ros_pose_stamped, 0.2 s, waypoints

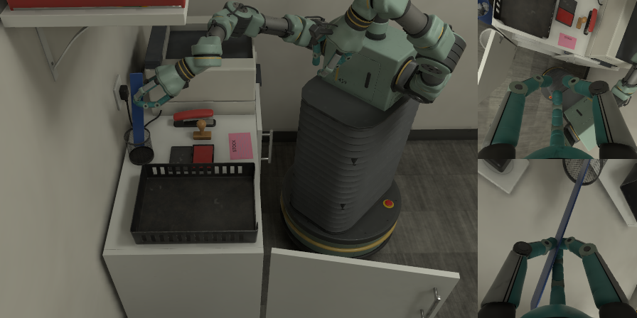R 772 -305 1056, 71 -49 -51, 52 85 -8, 0, tips 0 -9 145, 5 4 145, -5 4 145. L 486 106 1226, 9 -39 -92, 3 -92 39, 20, tips 0 18 147, 15 -9 146, -16 -9 147. Camera 1306 623 1876, -50 -49 -72, -70 72 -1
right_pose: {position: {x: 0.7716, y: -0.3051, z: 1.0565}, orientation: {x: 0.218, y: 0.841, z: -0.169, w: 0.465}}
right_gripper: {position: 0.0000}
right_thumb: {thumb_x: 0.0000, thumb_y: -0.0087, thumb_z: 0.1451}
right_index: {index_x: 0.0051, index_y: 0.0036, index_z: 0.1453}
right_middle: {middle_x: -0.0045, middle_y: 0.0039, middle_z: 0.1455}
left_pose: {position: {x: 0.4859, y: 0.1061, z: 1.2262}, orientation: {x: 0.979, y: 0.024, z: 0.043, w: 0.199}}
left_gripper: {position: 0.0202}
left_thumb: {thumb_x: 0.0000, thumb_y: 0.0182, thumb_z: 0.1466}
left_index: {index_x: 0.0151, index_y: -0.0090, index_z: 0.1463}
left_middle: {middle_x: -0.0161, middle_y: -0.0092, middle_z: 0.1466}

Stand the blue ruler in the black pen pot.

right_pose: {position: {x: 0.7733, y: -0.3055, z: 1.0302}, orientation: {x: 0.218, y: 0.842, z: -0.169, w: 0.464}}
right_gripper: {position: 0.0394}
right_thumb: {thumb_x: 0.0000, thumb_y: 0.0182, thumb_z: 0.1262}
right_index: {index_x: -0.0282, index_y: -0.0163, index_z: 0.1114}
right_middle: {middle_x: 0.0278, middle_y: -0.0164, middle_z: 0.1116}
left_pose: {position: {x: 0.4856, y: 0.1059, z: 1.2263}, orientation: {x: 0.979, y: 0.024, z: 0.043, w: 0.199}}
left_gripper: {position: 0.0205}
left_thumb: {thumb_x: 0.0000, thumb_y: 0.0186, thumb_z: 0.1469}
left_index: {index_x: 0.0145, index_y: -0.0088, index_z: 0.1460}
left_middle: {middle_x: -0.0161, middle_y: -0.0099, middle_z: 0.1461}
